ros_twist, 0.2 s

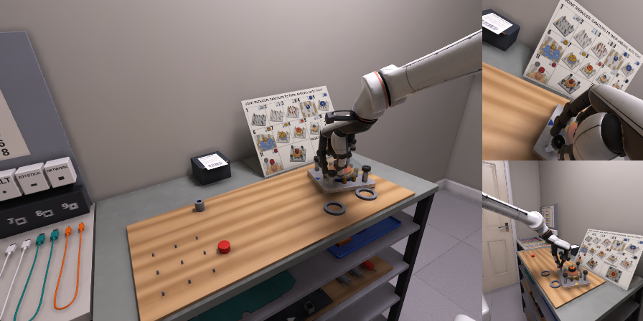R 551 -227 887, 0 1 -100, 87 -49 0, 0, tips 6 52 177, 37 80 178, 9 63 99, -14 58 88, -31 57 80. Base. Camera 187 414 1257, 71 -56 -42, -65 -76 -8

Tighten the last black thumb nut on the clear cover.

twist: {linear: {x: 0.000, y: 0.000, z: 0.000}, angular: {x: 0.00, y: 0.00, z: 0.00}}
gripper: {position: 0.000}
thumb: {thumb_x: 0.000, thumb_y: 0.000, thumb_z: 0.000}
index: {index_x: -0.002, index_y: 0.007, index_z: 0.001}
middle: {middle_x: 0.000, middle_y: 0.000, middle_z: 0.000}
ring: {ring_x: 0.000, ring_y: 0.000, ring_z: 0.000}
little: {little_x: 0.000, little_y: 0.000, little_z: 0.000}
cmd_vel: {linear: {x: 0.000, y: 0.000}, angular: {z: 0.00}}
